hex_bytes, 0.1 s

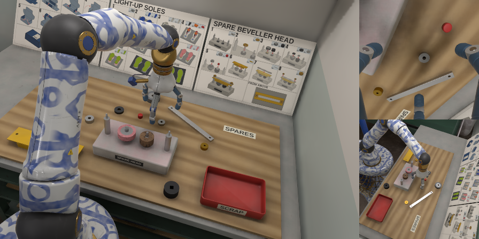R 8 619 723, 0 100 0, 24 0 97, 115, tips 0 -66 147, 56 32 147, -57 33 147. Base. Camera 721, 9 67 73, 99 -13 0

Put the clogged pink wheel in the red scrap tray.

8407747BA7F97FF7D14DA8008188017DB7EA8018217EE801800800800
